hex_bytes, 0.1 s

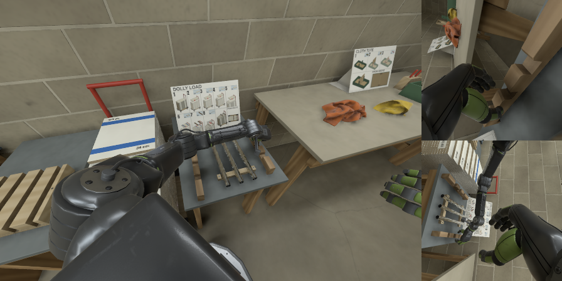R 355 250 98, 5 63 78, -96 -18 21, 57, tips 15 11 124, 21 83 125, 3 82 126, -12 82 122, -28 84 110. L 264 561 555, -6 83 55, -99 0 -11, 44, tips 15 -17 124, 21 -76 126, 4 -76 125, -12 -76 122, -28 -79 109. Base. Head 39 46. Camera 634, 0 72 70, 100 0 0

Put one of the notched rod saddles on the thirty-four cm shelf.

8008008008008008006838008008008008008008008008008008008008008008008298028638107F7804A6C800800800800800800800800800800800800800800800800800800800800
